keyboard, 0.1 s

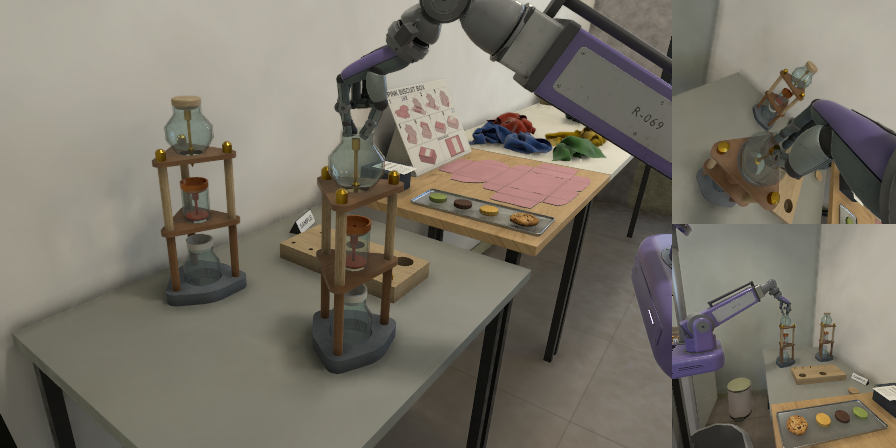R 38 181 793, -4 100 0, -86 -3 52, 9, tips 15 36 122, 24 61 123, 6 60 123, -9 31 76, -18 32 68. Base. Camera 587, 1 40 92, 100 -2 0

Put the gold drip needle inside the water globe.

> z10 thumb 0 -1 0
